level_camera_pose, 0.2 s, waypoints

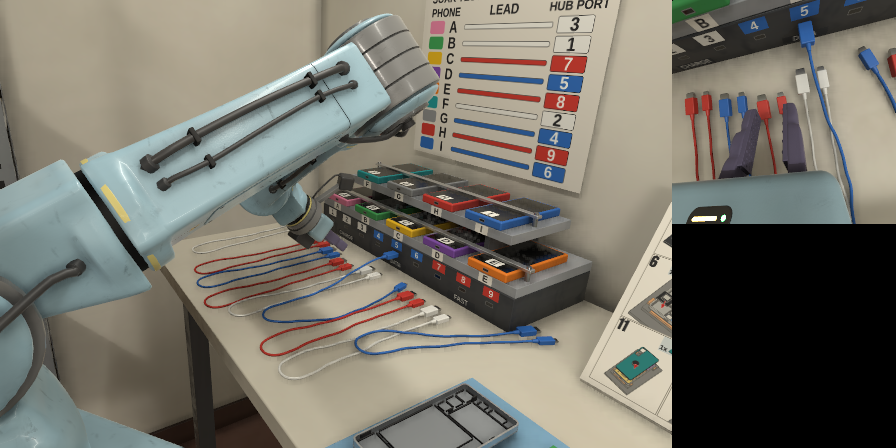R 15 333 816, 62 67 41, 54 1 -84, 25. Base. Camera 1213, 1 34 94, 100 -3 0
R504583454562567541554501416025 B500500500

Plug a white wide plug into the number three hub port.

R505584454562567541555501416021
